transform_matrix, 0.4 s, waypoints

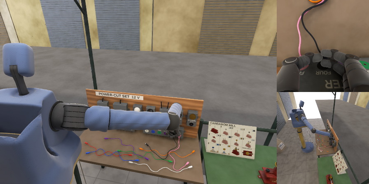R 704 -819 47, 6 -1 -100, 19 98 0, 0, tips 0 -12 160, 15 3 160, -15 5 157. Base. Camera -593 -644 1197, 88 11 -46, 11 -99 -1
matrix: -0.979 0.194 0.061 0.704 0.194 0.981 -0.008 -0.819 -0.061 0.004 -0.998 0.047; gripper: 0.000; thumb: 0.000 -0.012 0.160; index: 0.015 0.003 0.160; middle: -0.015 0.005 0.157
base: 0.000 0.000 0.000

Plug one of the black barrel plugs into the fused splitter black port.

matrix: -0.980 0.191 0.060 0.708 0.191 0.982 -0.007 -0.819 -0.060 0.005 -0.998 0.047; thumb: 0.000 -0.008 0.157; index: 0.015 0.000 0.159; middle: -0.015 0.008 0.159
